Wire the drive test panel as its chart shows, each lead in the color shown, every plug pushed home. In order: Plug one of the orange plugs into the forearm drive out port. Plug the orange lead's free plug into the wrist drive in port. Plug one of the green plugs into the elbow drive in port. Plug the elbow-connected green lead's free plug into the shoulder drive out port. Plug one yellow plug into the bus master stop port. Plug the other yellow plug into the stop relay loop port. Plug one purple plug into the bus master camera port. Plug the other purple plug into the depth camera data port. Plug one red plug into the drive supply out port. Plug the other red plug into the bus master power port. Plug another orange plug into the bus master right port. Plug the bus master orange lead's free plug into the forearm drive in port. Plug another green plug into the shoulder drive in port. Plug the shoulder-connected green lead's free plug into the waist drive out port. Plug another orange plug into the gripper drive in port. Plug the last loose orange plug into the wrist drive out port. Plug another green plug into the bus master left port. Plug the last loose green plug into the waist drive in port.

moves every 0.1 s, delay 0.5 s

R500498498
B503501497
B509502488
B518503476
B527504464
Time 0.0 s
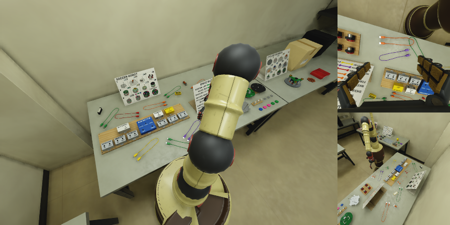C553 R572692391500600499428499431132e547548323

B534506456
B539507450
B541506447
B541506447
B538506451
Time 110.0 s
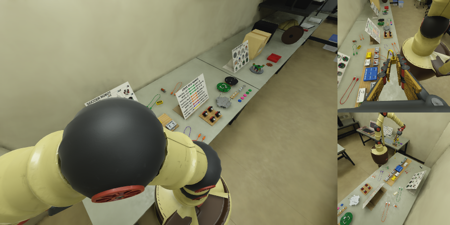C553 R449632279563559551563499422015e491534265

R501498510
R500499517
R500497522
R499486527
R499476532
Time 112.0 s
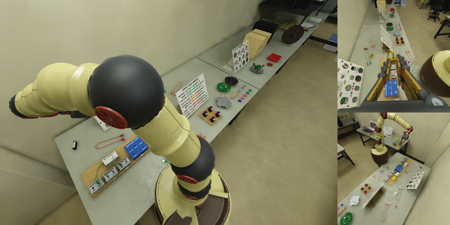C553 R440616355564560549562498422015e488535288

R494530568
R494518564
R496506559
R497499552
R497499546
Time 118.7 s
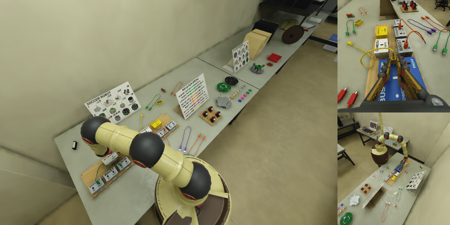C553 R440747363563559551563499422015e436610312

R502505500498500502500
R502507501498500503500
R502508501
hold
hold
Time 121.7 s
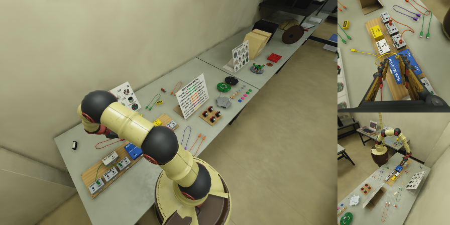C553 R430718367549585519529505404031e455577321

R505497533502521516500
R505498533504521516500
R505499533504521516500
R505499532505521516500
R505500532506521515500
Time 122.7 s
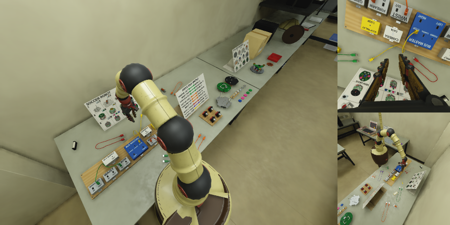C553 R433715402498600505451504413031e480570340

R505518527509521511500
R503520520508518510500
R502520513507516508500
R501520511507515506500
R500527510508516507500
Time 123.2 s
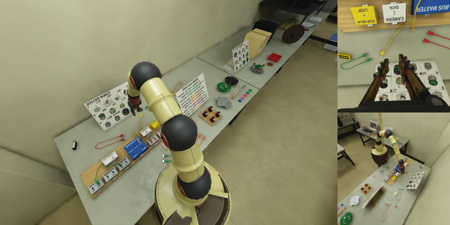C553 R435719419480595522420497440031e485574345

R502537509509519507500
R503542507509520506500
R502541506509518506500
R502537503507513504500
R501532500504507502500
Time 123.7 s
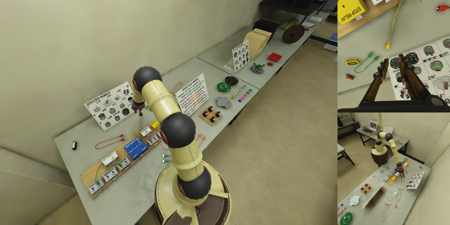C553 R436729430476588541406490467031e482583352

R500524499502503501500
R500517498
R500508498
R500502498
hold
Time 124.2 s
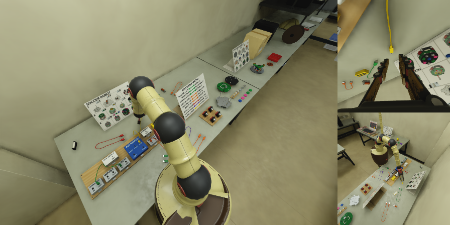C553 R437750434483579559402483495031e474601356

hold
hold
hold
R501499500
R501501500
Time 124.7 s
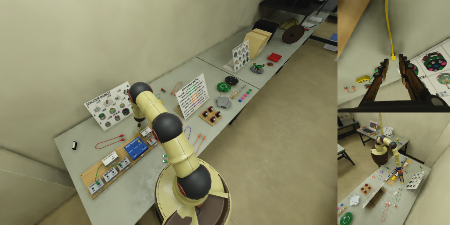C553 R437757434484579560402483496031e472606357

R500503501
R500504501
R500504501500499500500
R501504500
R501504500
R501504501
R501504502500499501500
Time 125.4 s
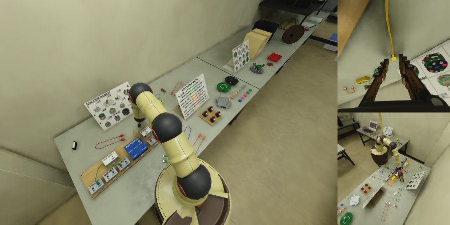C553 R437758435484579560402483496031e472608358

R500502503
R500501503
R499501503
R500502503
R500502504
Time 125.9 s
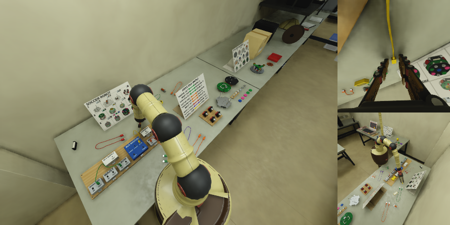C553 R437762436483579559402483494031e473611359

R501498499
hold
hold
hold
hold
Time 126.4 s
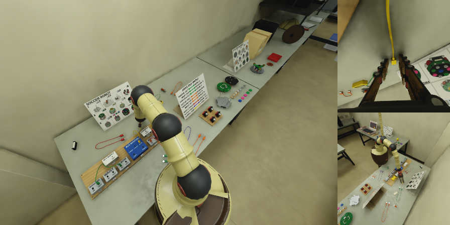C553 R436763438482579559402482494031e473613360

hold
R501498499500500500469
R501497499
hold
hold
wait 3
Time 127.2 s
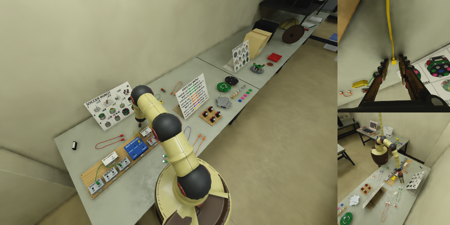C553 R436763437482579559402482494030e473612359

hold
hold
hold
hold
R501495499
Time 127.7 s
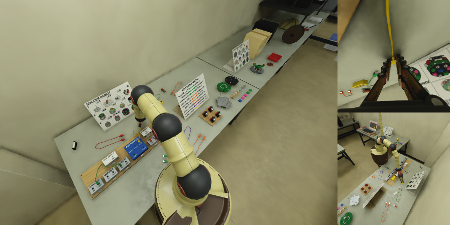C553 R436763437482579559402482494015e473612359

R501491499
R501484499
R501478499
R501477500
R501481499
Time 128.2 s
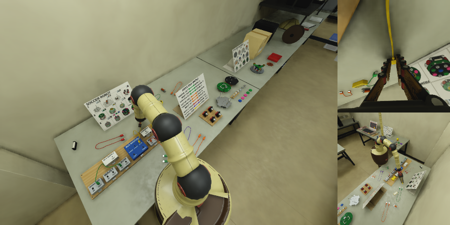C553 R436762437482579559402482494014e473612359

R501489499
hold
hold
hold
hold
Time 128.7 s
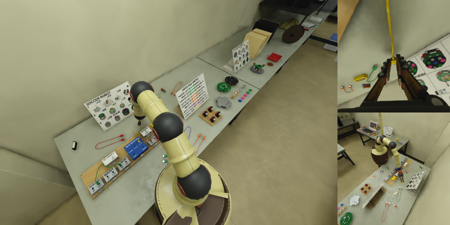C553 R436753437482579559402482494014e474604358

hold
hold
R501497498
hold
hold
hold
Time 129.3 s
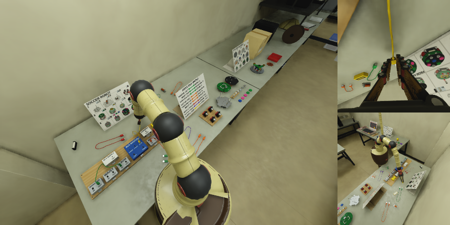C553 R436753437482579559402482494014e474603358

R501487498499501501500
R502474498497503502500
R505463497492506505500
R508461495488509508500
R510460495484512511500
R511461494481513512500
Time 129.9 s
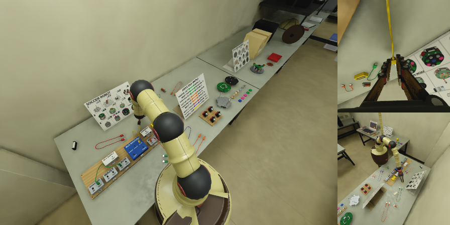C553 R437751437482579559402482495014e475602357

R512463493480514513500
R515467491480514514500
R520473488479514514500
R522476486479514514500
R525481485479515514500
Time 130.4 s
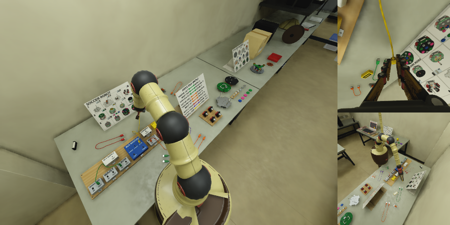C553 R439734435479586546405470513014e483583354

R526486484479515514500
R527491484480514514500
R528494484480514513500
R529498483479514513500
R529499482479515514500
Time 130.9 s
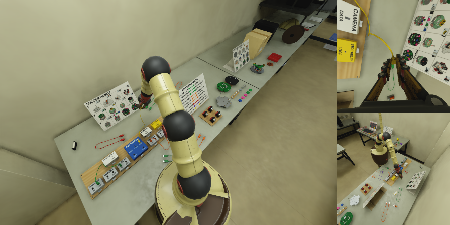C553 R447719430466592520422461549014e497572356

R529502482480515514500
R530506482480514514500
R529513482480514513500
R527520484481514513500
R521528487483513512500
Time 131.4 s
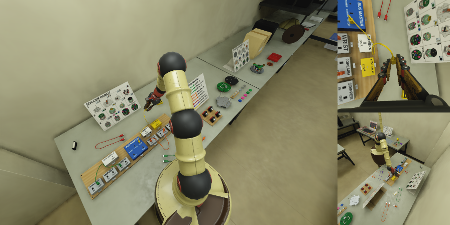C553 R461716422447585499448469579014e512573361

R515533490485511510500
R508534493490507507500
R504531496495504503500
R501523497
R501514498
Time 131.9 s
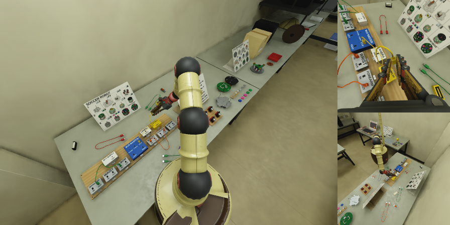C553 R475723414427567488476491597014e528587370

R501506498
hold
hold
R500498499
hold
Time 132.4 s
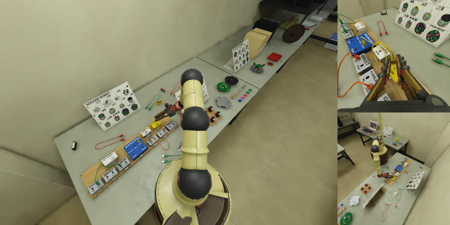C553 R478739412421559487485503599014e532603376

hold
R499498498
hold
hold
R500499499
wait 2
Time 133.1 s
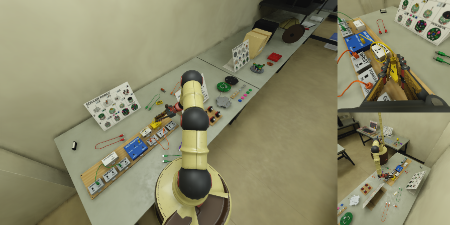C553 R478740412421560487485502599014e532603376

hold
R500499499
R501501499500501501500
R502503499
R503504498501501501500
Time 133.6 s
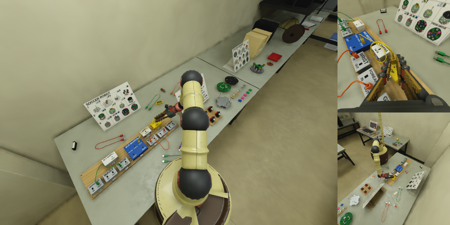C553 R478740412421560487485502599014e532604376

R503503499
R501503498
R499502498
R498502498
R499501499
R499501498
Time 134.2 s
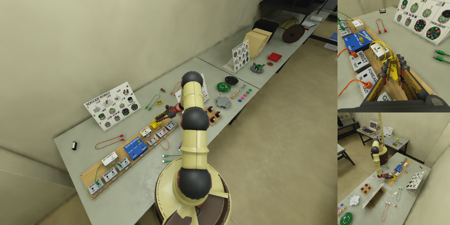C553 R479742412420559488487501599014e533606377

R499501498
R499501498
R500502499
R500503499
R500505499
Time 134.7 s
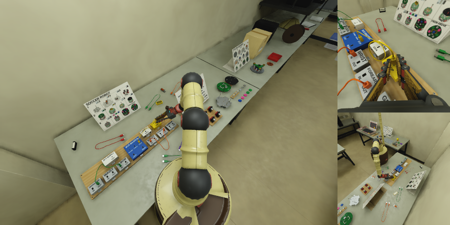C553 R479744412420559488487501599014e533607377

R499504498
R499505498500500498500
R499504498
R499505498501501498500
R499507498501501498500
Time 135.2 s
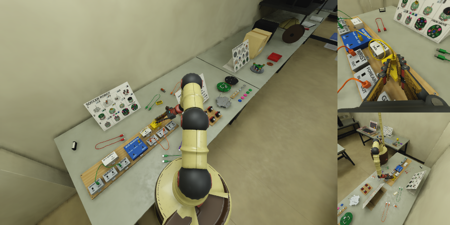C553 R478745413420558488487501599014e533609378

R499508498500500497500
hold
R498504498
hold
hold
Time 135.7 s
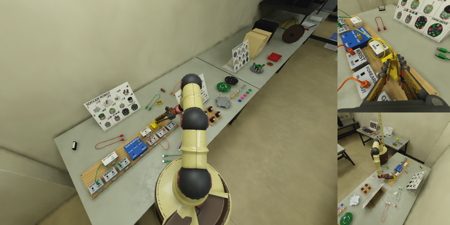C553 R478747413420559489487501599014e532610379

R498501498
R498498498501500498516
hold
R499498498
hold
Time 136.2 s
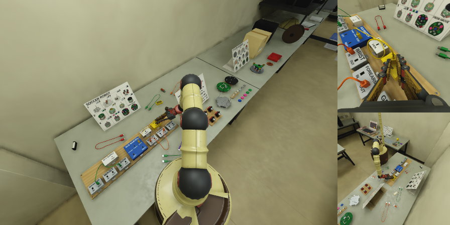C553 R478748413421560488487502599014e531610379

hold
hold
hold
hold
R501496499
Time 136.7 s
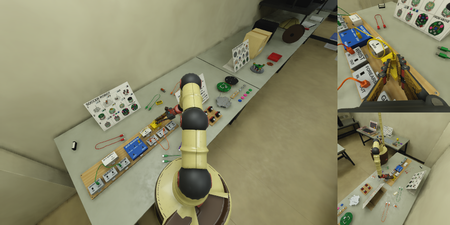C553 R478747412422561489487501599018e531609377

R509489500
R517480501
R525470501503497503500
R527465499506493506500
R526463497509487510500
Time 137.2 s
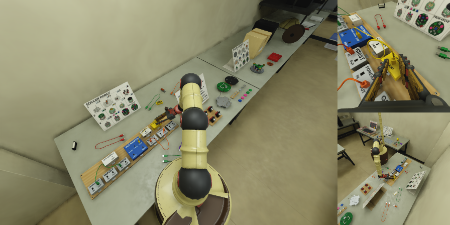C553 R478747412422561489487501599031e532608377

R521463494512483513500
R516464492514481514500
R513466489515481515500
R514470489515480515500
R518475489514480516500
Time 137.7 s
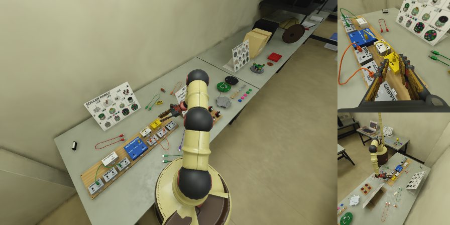C553 R490733413418556486478492597031e541601375

R522481491514480516500
R525486492515480516500
R526490494515480516500
R526493495515480515500
R525496495515481515500
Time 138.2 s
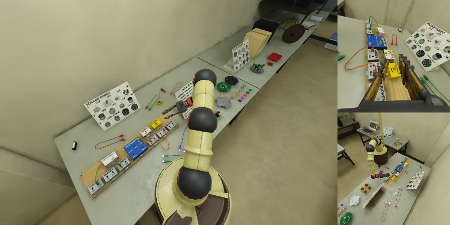C553 R500716408413538468453456576031e548601374

R525497496515481515500
R525499495514480516500
R525499493514480516500
R523499489515480515500
R520498485516480515500
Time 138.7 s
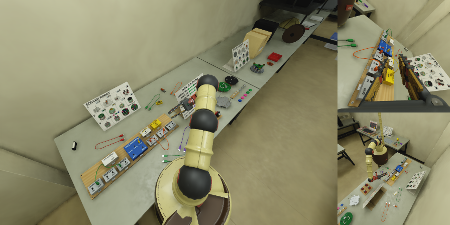C553 R513713406419526448449425542031e553612376

R516498480515480515500
R511499477515480515500
R506499475515480515500
R502499474515480515500
R498500473515480515500
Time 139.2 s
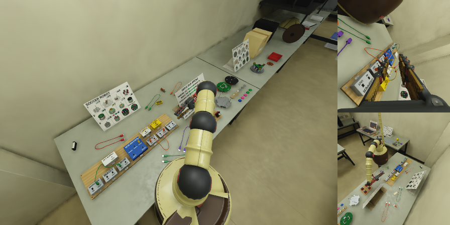C553 R525712402433523430462408507031e554622378

R495500474515480515500
R494501475516480515500
R494502474516480515500
R495505474515480515500
R496508475515480515500
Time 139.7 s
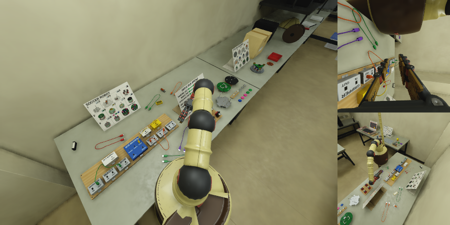C553 R528713390452527416492404473031e548616378

R497513477516480515500
R498516479516480515500
R500520481515480514500
R502523484515481514500
R503526488515481515500
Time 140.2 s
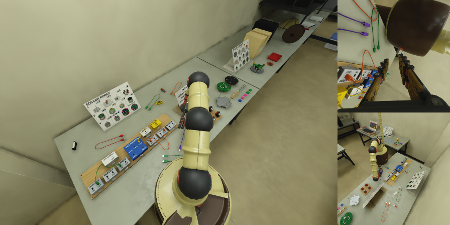C553 R526716377473541413531418452031e538603375

R504529491516481515500
R505532492516481514500
R505533493515482514500
R505534493514483513500
R504533495513485511500
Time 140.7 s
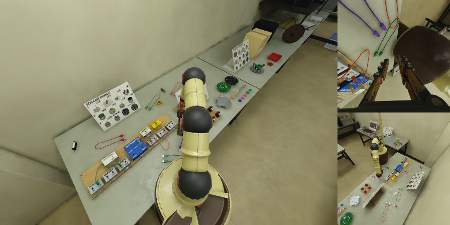C553 R526727369489558420567445451031e532596371

R503531496509490508500
R502528496506494505500
R501522498
R500514499502499501500
R500506499
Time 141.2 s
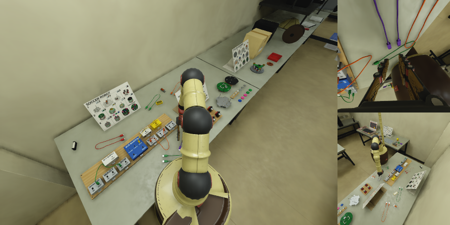C553 R529746366495575434591476466031e531597370

R500501499
hold
hold
hold
R499500497
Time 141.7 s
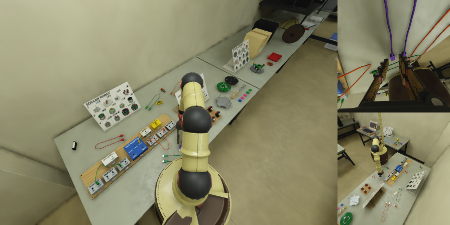C553 R529756365495578438594482470031e532604372

R499502496
R499503495
R499503496
R499504496
R499504496
R499503496
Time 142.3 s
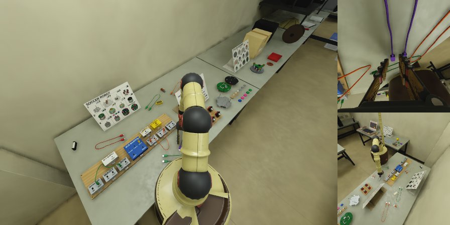C553 R529757365495578438594482470031e531604372

R499503496
R499503496
R499503496
R499502495
R499502494
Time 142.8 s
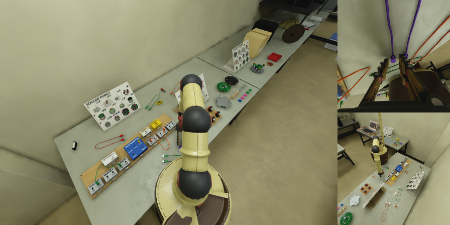C553 R528760363495578438594482470031e531606372

R499502493
R498502494
R500498499
hold
hold
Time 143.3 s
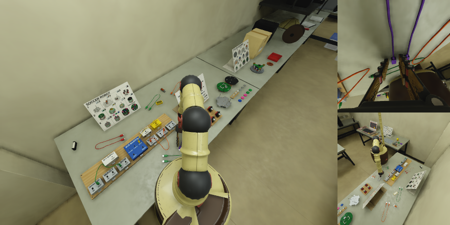C553 R528762361495578438594482470031e531608373

hold
hold
hold
R500499499500500500469
R500498499
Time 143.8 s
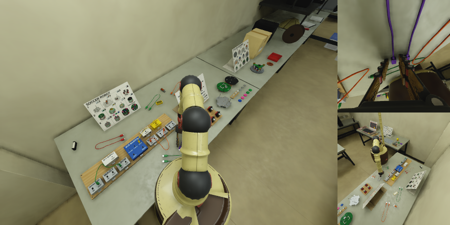C553 R528762361495578438594482470031e531608373

hold
hold
hold
hold
hold
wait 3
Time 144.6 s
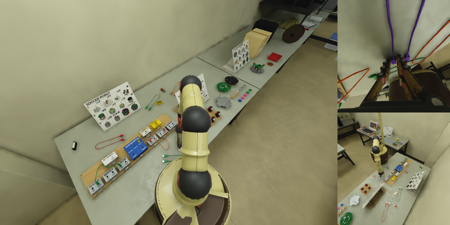C553 R528762361495578438594482470016e531608373

hold
R500496499
R500492499
R500485498
R499479498
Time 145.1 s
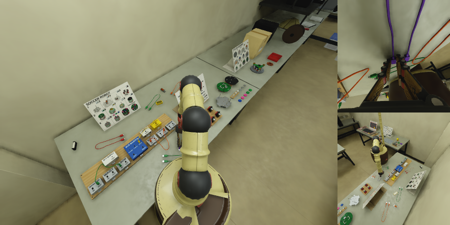C553 R528762361495578438594482470015e531608373

R500478499
R500481499
R500488499
R500494498
hold
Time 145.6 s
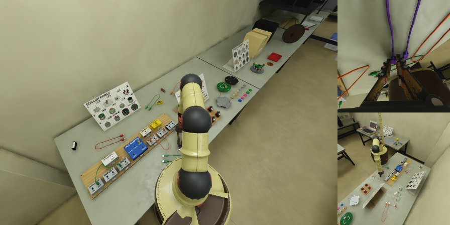C553 R528757361495578438594482470015e531603371

hold
R500482500501501499500
R499465501502501496500
R499451505505503490500
R498447506507506484500
R497447510510507480500
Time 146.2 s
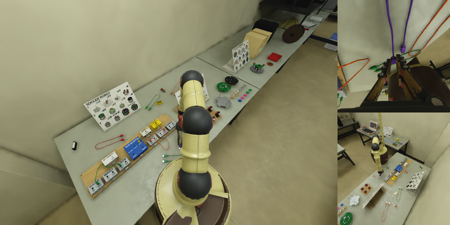C553 R528752361495578438594482470015e531599370

R497451510511507479500
R497454508512508479500
R498456505514508479500
R498459500516507480500
R498461495517506481500
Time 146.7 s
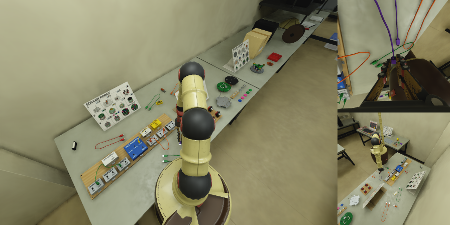C553 R527732363505584445588470462015e524575357

R499463489518505481500
R499464485519505482500
R499467482521504483500
R500469480522503485500
R500470477523502486500
